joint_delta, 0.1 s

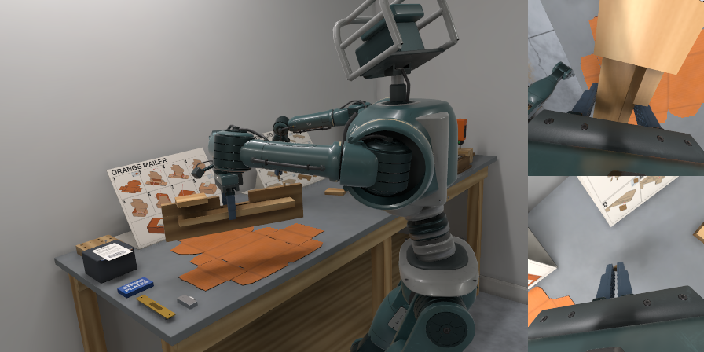R joints 95 72 -102 72 -103 72 -126, 508 -594 149, 21 -27 -94, -77 -64 1, 6. L joints 98 5 -99 72 -80 85 -79, 498 -28 178, 0 1 -100, 57 -82 -1, 58. Torso joints 417. Base. Camera 9 1104 590, 30 -92 -25, -95 -29 -8

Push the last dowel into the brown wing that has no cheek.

R500501500502499500501494 L502502502503501500501460 B500499500
